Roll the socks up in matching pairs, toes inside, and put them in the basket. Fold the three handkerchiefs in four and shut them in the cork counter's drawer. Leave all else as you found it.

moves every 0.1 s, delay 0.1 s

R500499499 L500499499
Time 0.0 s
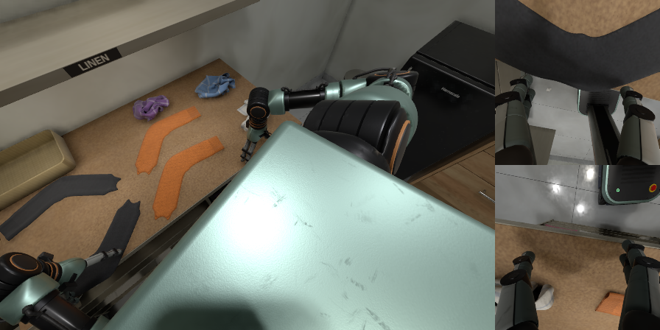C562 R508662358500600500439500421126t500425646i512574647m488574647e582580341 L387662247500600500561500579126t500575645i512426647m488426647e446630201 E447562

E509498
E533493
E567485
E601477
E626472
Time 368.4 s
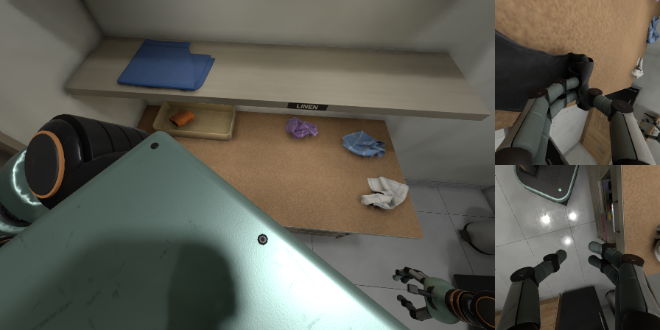C562 R610664237495599509528493596032t500475645i512524647m488524646e583607158 L462696315571570511569429512001t500512645i512494646m488494646e387592274 E540562

L493502500501503494500
L493502499501502494500
L493502500501502494500
L494502500501502495500
L495502500501502497500
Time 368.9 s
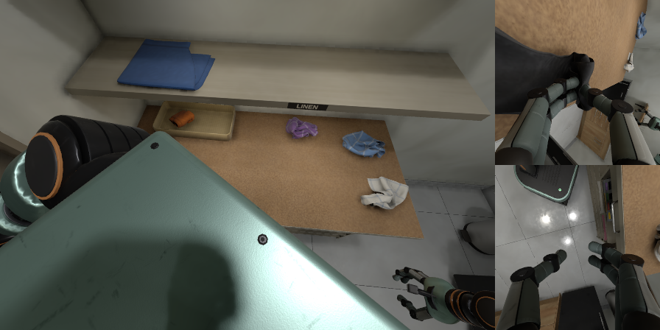C562 R610664237495599509528493596032t500475645i512524647m488524646e583607158 L458697315578562509561421507001t500512645i512494646m488494646e388594275 E540562

L495502499501502498500
L495502500500502498500
L495503500500502498500
L495503500500502497500
L495503499500502497500
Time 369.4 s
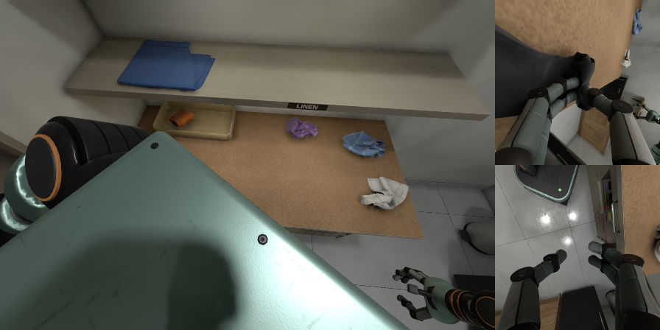C562 R610664237495599509528493596032t500475645i512524647m488524646e583607158 L456699315582558506557418505001t500512645i512494646m488494646e390597275 E540562

L495502500
L497501500500501499500
hold
hold
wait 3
L499498499500500501500t500476486i500519490m500519490
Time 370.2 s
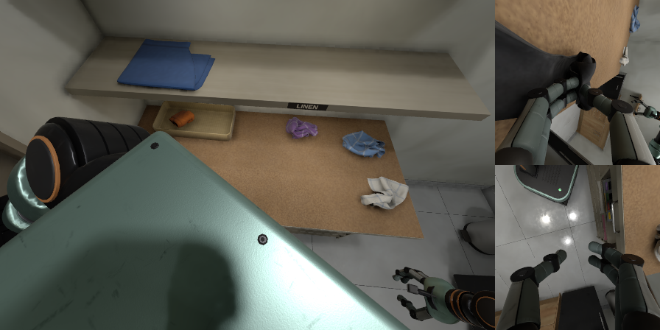C562 R610664237495599509528493596032t500475645i512524647m488524646e583607158 L455700315583556505556417504000t500512645i512494646m488494646e391598276 E540562

L499497499500500503500t500484491i500511494m500510494
L499497500500500504500t500499498i500495499m500495499
L499497500500501503500t500510500i500484500m500484500
L499497500500501503500t500513501i500483501m500483501
L498498500500501504500t500514501i500485501m500485501
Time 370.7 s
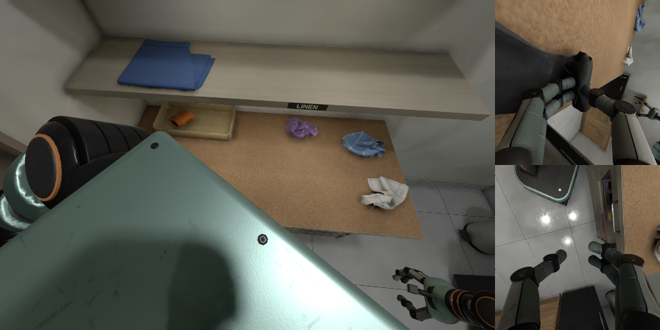C562 R610664237495599509528493596032t500475645i512524647m488524646e584607158 L454699315580560504560420503014t500517645i512486646m488486646e389595277 E540562

L499497500500500504500t500506500i500494500m500494500
L499497500500500504500t500501500
L498495499499501507500i500501500m500501500
L497493499499501511500
L497492499499500512500t500499500
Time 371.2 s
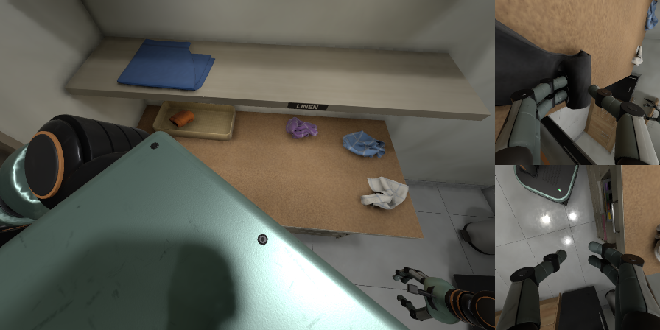C562 R610664237495599509528493596032t500475645i512524647m488524646e584607158 L453697315573568503568427503031t500525645i512477646m488477647e386591279 E540562

L497492500500500513500
L497493500500500512500
L498492500500500511500
L499493499499500510500
L501494499499500509500
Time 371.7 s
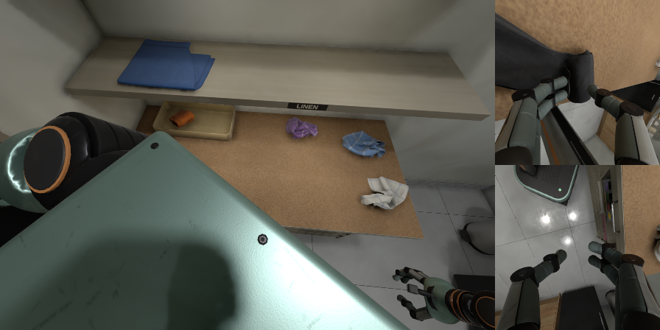C562 R610664237495599509528493596032t500475645i512524647m488524646e584607158 L451694315557582502582443503030t500524645i512477647m488477647e382581287 E540562

L503495500499499509500
L503495500499499509500
L503495500499500511500
L504493500500500514500
L505492501500500516500
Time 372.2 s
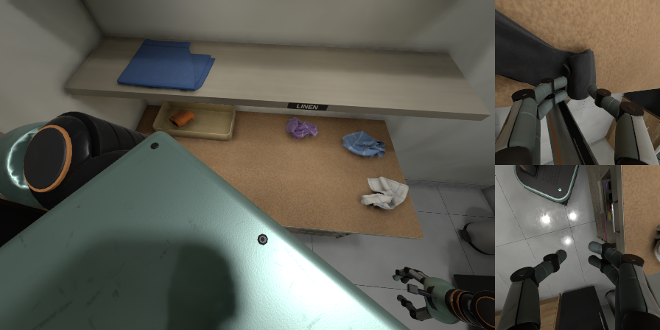C562 R610664237495599509528493596032t500475645i512524647m488524646e584607158 L453691315539592501592461504030t500524645i512477647m488477647e382578292 E540562

L505492502500499517500
L506493501500499517500
L509496501500500516500
L512499500499500515500
L513500500499500515500
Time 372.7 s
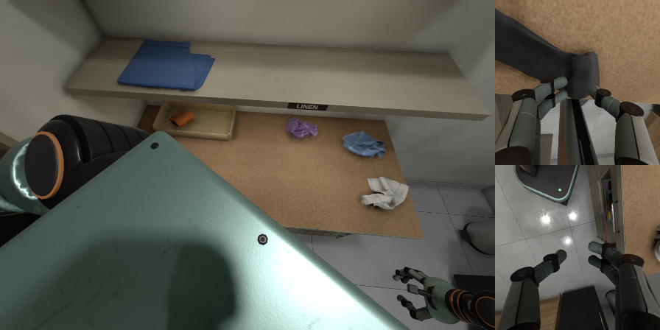C562 R610664237495599509528493596032t500475645i512524647m488524646e584607158 L456689316511599501599489505030t500524645i512477647m488477647e388594281 E540562

L513500499499500515500
L513500500499500515500
L513501500499500515500
L513501500499500515500
L510500499499500512500
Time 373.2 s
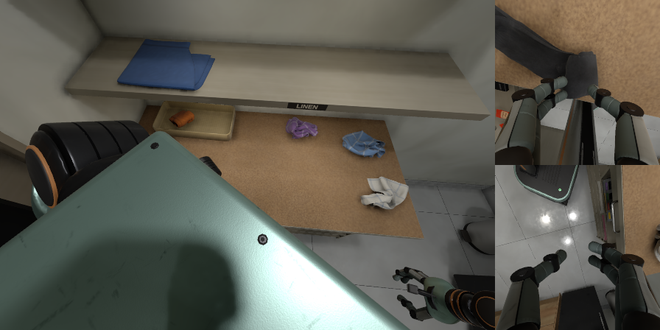C562 R610664237495599509528493596032t500475645i512524647m488524646e583607158 L463689316484599500599516505030t500524645i512477647m488477647e415618263 E540562

L505499499
hold
hold
hold
hold
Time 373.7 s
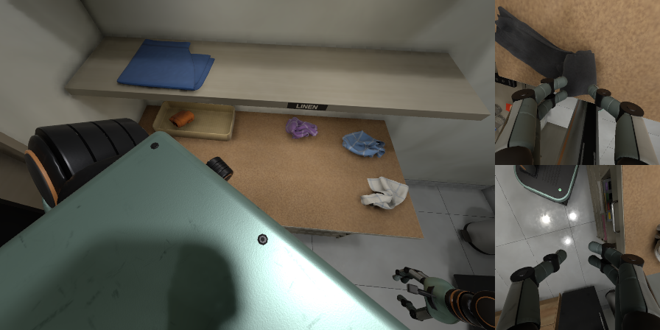C562 R610664237495599509528493596032t500475645i512524647m488524646e583607158 L464689316479598499598521505030t500524645i512477647m488477647e421621260 E540562

L503505500499497505500
L508511501498493510500
L511513501498492513500
L511513500499492513500
L510513500499492513500
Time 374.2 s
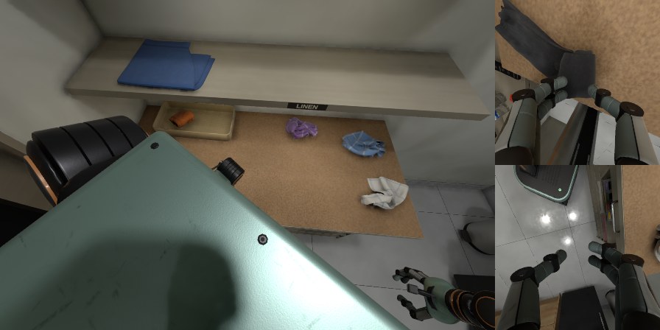C562 R610664237495599509528493596032t500475645i512524647m488524646e583607158 L467693316466594494593534513030t500524645i512477647m488477647e433626260 E540562

L509513500498493512500
L504511500499496507500
L500508500
L497507499500500500500
L497507499
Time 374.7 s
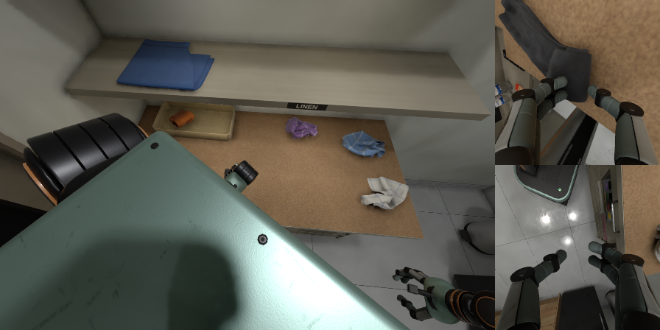C562 R610664237495599509528493596032t500475645i512524647m488524646e583607158 L469699316454588490586547519030t500524645i512477647m488477647e446629262 E540562

L497508499
L498507500
L499505500
L499504500
L499503500
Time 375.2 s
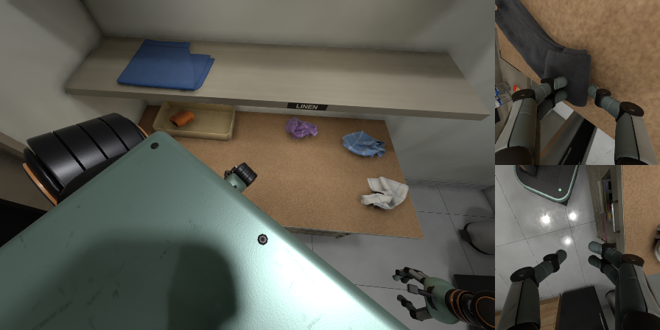C562 R610664237495599509528493596032t500475645i512524647m488524646e583607158 L469703315454588490586547519030t500524645i512477647m488477647e446629263 E540562

L499502500
L499501500
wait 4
L498500499
hold
L498500500
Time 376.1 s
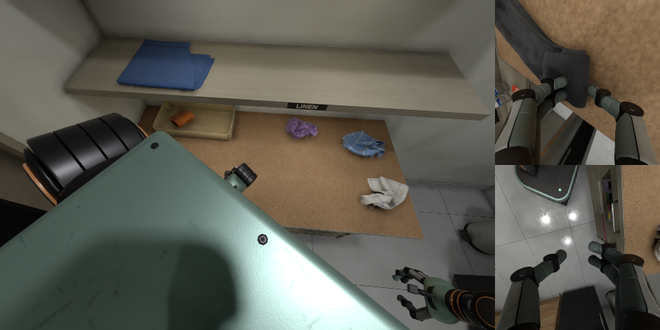C562 R610664237495599509528493596032t500475645i512524647m488524646e583607158 L469703315454588490586547519030t500524645i512477647m488477647e446629263 E540562

hold
hold
L499501500t500496500i500504500m500504500
L498501499t500495500i500505500m500505500
L498501499t500495500i500505500m500505500
L498501499t500495500i500505500m500505500
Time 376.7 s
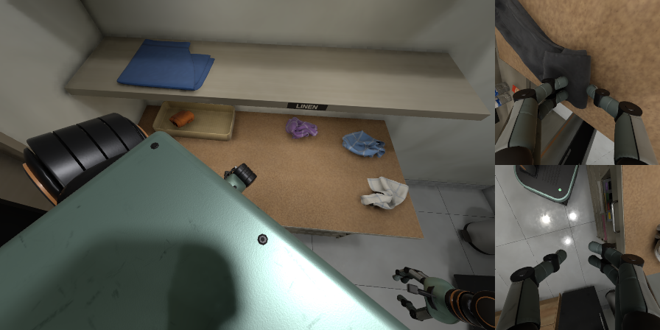C562 R610664237495599509528493596032t500475645i512524647m488524646e583607158 L468704315454588490586547519023t500520645i512480647m488480647e446629263 E540562

L498502500t500495500i500505500m500505500
L497502500t500495500i500505500m500505500
Lt500495500i500506500m500506500
L498501499t500495500i500506500m500506500
L498501499t500495500i500506500m500506500
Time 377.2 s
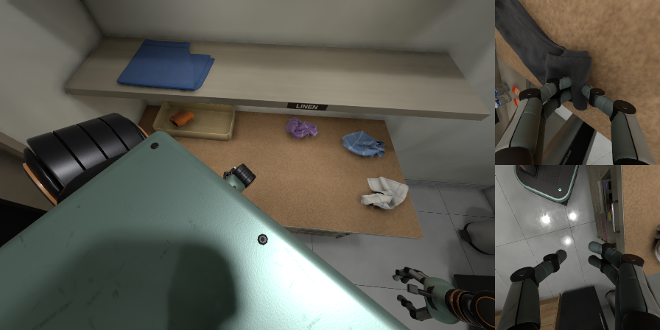C562 R610664237495599509528493596032t500475645i512524647m488524646e583607158 L468704315454588490586547519010t500514646i512486647m488487647e446629263 E540562

L498502499t500495500i500507500m500506500
L498502500t500494500i500507499m500507499
L498502500t500493500i500505499m500508499
Lt500498499i500503499m500509499
Lt500491496i500509497m500509497
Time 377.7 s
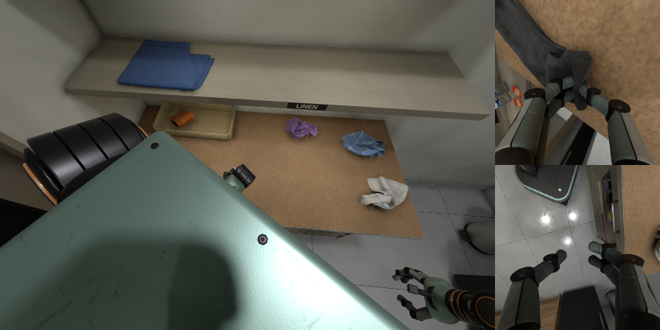C562 R610664237495599509528493596032t500475645i512524647m488524646e583607158 L467705315454588490586547519005t500511648i512488648m488490649e445629264 E540562

Lt500481490i500518493m500516492
Lt500473485i500524489m500522488
Lt500471483i500525488m500524487
Li500524488
hold
Lt500472484
L498501500500500499500
L497498500501500496500
L496495500501501492500
L495494499502501490500
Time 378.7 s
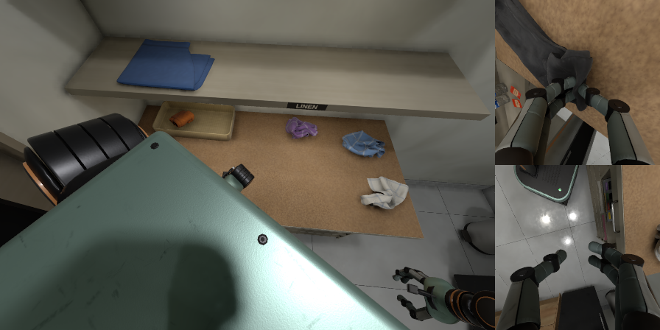C562 R610664237494599509528493596032t500475645i512524647m488524646e583607158 L467704315457590491588544520001t500509646i512490648m488492648e444629263 E540562

L496493500502501490500
L496492500502501490500
L496492500502501490500
L496492500502501490500
L496492500502502490500
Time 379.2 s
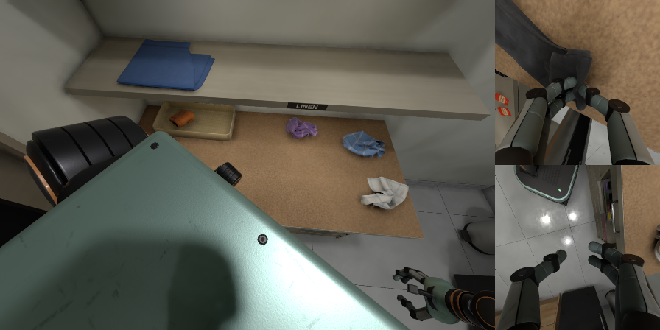C562 R610664237495599509528493596032t500475645i512524647m488524646e583607158 L466700315475597495595526519001t500510646i512491647m488492648e429625261 E540562

L493492500502503489500
L491493500501503488500
L490493500501504487500
L490494500502504487500
L490494500502504487500
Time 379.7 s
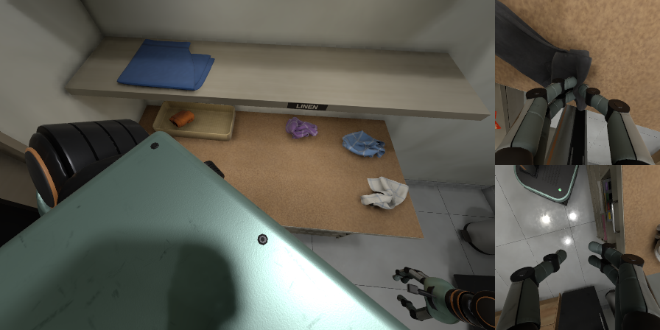C562 R610664237495599509528493596032t500475645i512524647m488524646e583607158 L462697315496600499599505513001t500510647i512491647m488492648e409615265 E540562

L490493500501504487500
L490493500501505487500
L490494500501504487500
L490494500501504487500
L490494500501504487500
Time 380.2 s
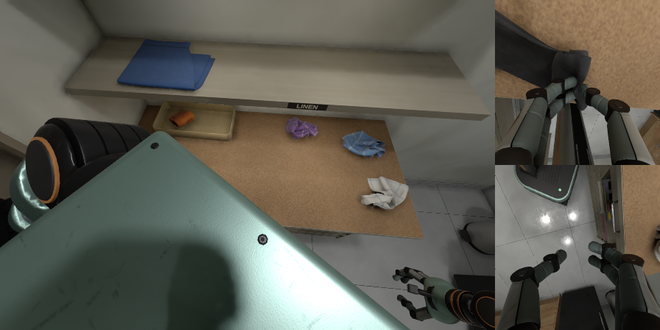C562 R610664237495599509528493596032t500475645i512524647m488524646e583607158 L458694315516599500598484506001t500510647i512491647m488492648e392600276 E540562

L490497500501505487500
L490499502500506487500i500522489
L489501502499506487500
L489501503499506488500
L489501503499506489500
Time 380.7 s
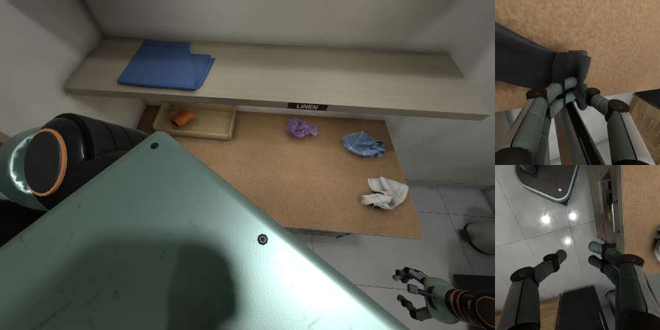C562 R610664237495599509528493596032t500475645i512524647m488524646e583607158 L453693316540592496591460496001t500510647i512491647m488492647e383581292 E540562

L490500502499505489500
L491501501499505490500
L491501502500505490500
L491501502500505490500
L490501502499506489500
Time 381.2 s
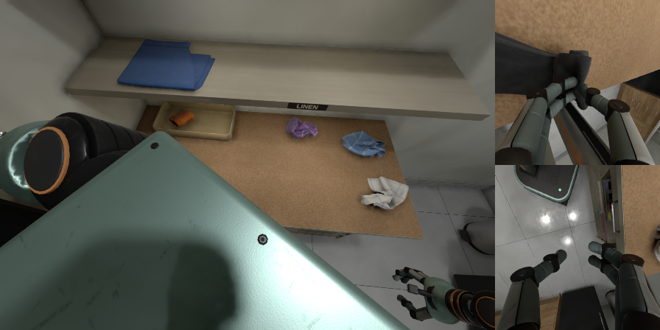C562 R610664237495599509528493596032t500475645i512524647m488524646e584607158 L449693317554584492583446489001t500510647i512492647m488493647e382578295 E540562

L492500502499506488500
L496499502500503492500
hold
L500499499
hold
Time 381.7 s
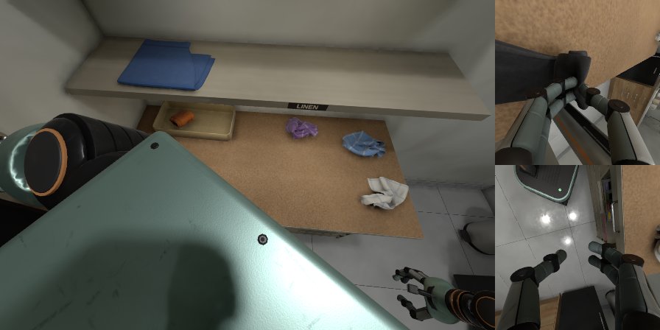C562 R610664237495599509528493596032t500475645i512524647m488524646e584607158 L446693318563576488575436485001t500510647i512492647m488493647e383581294 E540562

hold
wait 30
L497501501500502499500
L494502502499503497500
L493502503499504496500
L493502503499504496500
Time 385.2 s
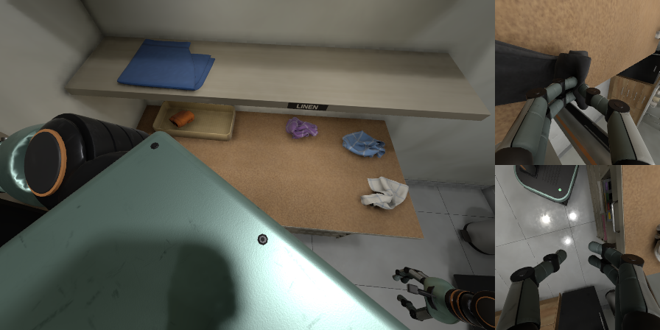C562 R610664237495599509528493596032t500475645i512524647m488524646e583607158 L445694319564575486574434484001t500510647i512492647m488493647e383582294 E540562

L493502503499504496500m500522489
L493502503499504496500
L493502503499504496500
L492502502499504496500
L493502503499504497500
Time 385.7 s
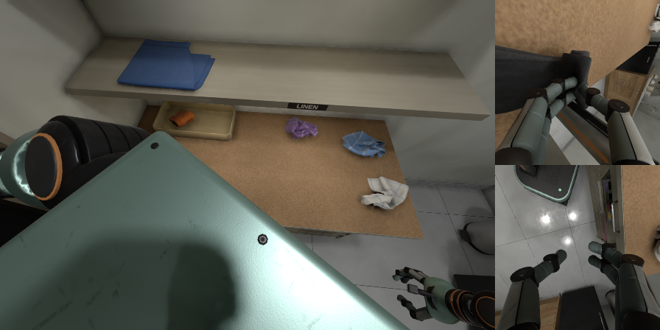C562 R610664237495599509528493596032t500475645i512524647m488524646e584607158 L441695320568570479567429480000t500510647i512492647m488493647e386587293 E540562

L493502503499504497500
L493503503499503497500
L493503503499503497500
L494502502499503498500
L494502502500503498500
